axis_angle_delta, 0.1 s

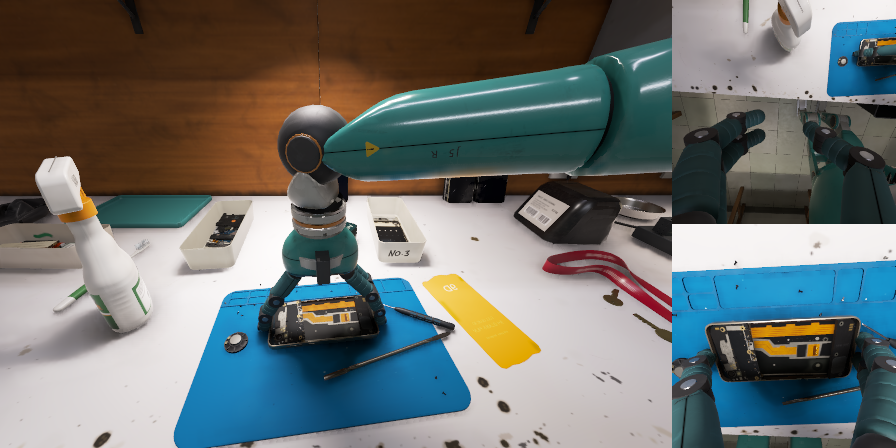R 445 14 764, 0 0 -100, 12 -99 0, 126, tips 0 -81 142, 12 80 143, -12 80 143. L 329 301 1034, 0 0 -100, 1 -100 0, 40, tips 0 29 145, 12 -28 146, -12 -28 146. Base. Head -1 29. Camera 199 -1 1046, 88 -1 -48, -1 -100 0

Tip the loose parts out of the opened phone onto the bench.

right position: 0.0 0.0 0.4; thumb: 0.0 1.3 0.5; index: 0.0 -1.1 0.4; middle: 0.0 -1.1 0.4
left position: 0.0 0.0 0.0; gripper: 4.0; thumb: 0.0 0.0 0.0; index: 0.0 0.1 0.0; middle: 0.0 0.0 0.0
base: 0.0 0.0 0.0
head: 0.0 -0.2
